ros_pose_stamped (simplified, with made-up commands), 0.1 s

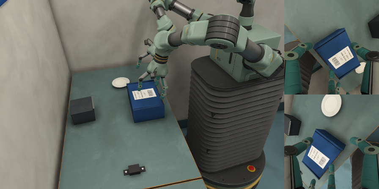R 452 -168 154, 44 -4 -90, -89 9 -44, 108, tips 0 -62 147, 54 31 147, -53 31 146. L 494 37 167, 26 -3 -97, 96 -10 26, 110, tips 0 63 147, 55 -32 146, -54 -31 146. Base. Camera 746 880 796, -18 -78 -60, -96 28 -7
right_pose: {position: {x: 0.4516, y: -0.1685, z: 0.1537}, orientation: {x: -0.654, y: 0.722, z: -0.167, w: 0.153}}
right_gripper: {position: 0.1078}
right_thumb: {thumb_x: 0.0000, thumb_y: -0.0623, thumb_z: 0.1466}
right_index: {index_x: 0.0535, index_y: 0.0310, index_z: 0.1470}
right_middle: {middle_x: -0.0535, middle_y: 0.0305, middle_z: 0.1465}
left_pose: {position: {x: 0.4937, y: 0.0368, z: 0.1667}, orientation: {x: 0.737, y: 0.663, z: 0.087, w: 0.098}}
left_gripper: {position: 0.1099}
left_thumb: {thumb_x: 0.0000, thumb_y: 0.0631, thumb_z: 0.1470}
left_index: {index_x: 0.0545, index_y: -0.0319, index_z: 0.1465}
left_middle: {middle_x: -0.0543, middle_y: -0.0314, middle_z: 0.1464}
base: {forward: 0.0000, left: 0.0000, turn_left: 0.000}

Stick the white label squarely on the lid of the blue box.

right_pose: {position: {x: 0.4514, y: -0.1684, z: 0.1536}, orientation: {x: -0.653, y: 0.722, z: -0.167, w: 0.153}}
right_gripper: {position: 0.1098}
right_thumb: {thumb_x: 0.0000, thumb_y: -0.0630, thumb_z: 0.1465}
right_index: {index_x: 0.0546, index_y: 0.0316, index_z: 0.1468}
right_middle: {middle_x: -0.0547, middle_y: 0.0311, middle_z: 0.1462}
left_pose: {position: {x: 0.4993, y: 0.0747, z: 0.1784}, orientation: {x: 0.737, y: 0.663, z: 0.087, w: 0.097}}
left_gripper: {position: 0.1103}
left_thumb: {thumb_x: 0.0000, thumb_y: 0.0634, thumb_z: 0.1469}
left_index: {index_x: 0.0550, index_y: -0.0320, index_z: 0.1464}
left_middle: {middle_x: -0.0546, middle_y: -0.0314, middle_z: 0.1463}
